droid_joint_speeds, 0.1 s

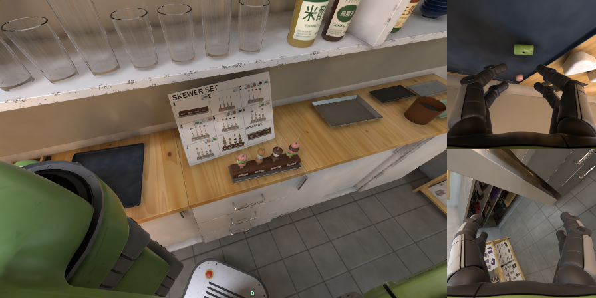R joints 47 -13 47 90 83 131 -16, 214 -615 101, -44 -61 -66, -1 74 -68, 126, tips 18 -74 147, 18 74 147, -18 74 147, -18 -74 147. L joints 79 -10 37 102 152 117 35, 223 652 69, 30 49 -82, -85 52 0, 48, tips 19 32 147, 18 -32 147, -18 -32 147, -18 32 147. Torso joints 676. Base. Head 19 52. Camera 102 25 666, 58 20 -79, 33 -94 0

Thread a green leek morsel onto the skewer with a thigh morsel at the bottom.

[0.00, 0.00, 0.00, 0.00, 0.00, 0.00, 0.00, 0.00, 0.000, 0.000, 0.000, 0.000, 0.000, 0.000, 0.000, 0.000, 0.000, 0.000, 0.000, 0.000, -0.09, -0.01, -0.07, 0.03, -0.12, -0.15, 0.33, 0.62, 0.000, 0.000, 0.000, 0.000, 0.000, 0.000, 0.000, 0.000, 0.000, 0.000, 0.000, 0.000, 0.000, 0.000, 0.000, 0.00, 0.00, 0.00]
